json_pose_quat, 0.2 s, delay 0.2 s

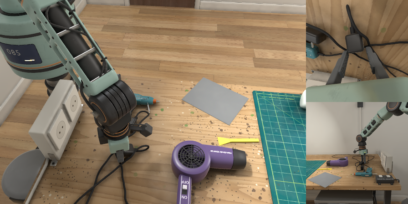R 504 468 27, -7 -8 -99, 92 38 -9, 43. Camera 845 628 629, -67 -11 -74, -14 99 -2
{"arm": {"position": [0.504, 0.468, 0.027], "rotation": [0.005, -0.553, -0.831, 0.054], "gripper": 0.043}}

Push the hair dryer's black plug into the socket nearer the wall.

{"arm": {"position": [0.502, 0.478, 0.022], "rotation": [-0.023, -0.553, -0.833, 0.010]}}
